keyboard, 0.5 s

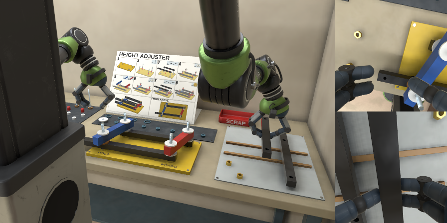R 339 428 841, -10 99 2, -95 -11 29, 20, tips 0 -19 128, 12 17 130, -12 17 130. L -258 366 930, -8 100 1, 98 8 -19, 43, tips 0 31 130, 12 -30 131, -12 -30 131. Base. Camera 496, 1 38 93, 100 -2 0

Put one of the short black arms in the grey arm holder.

R> f41 x15 L> d57 f5 s23 e15 x1
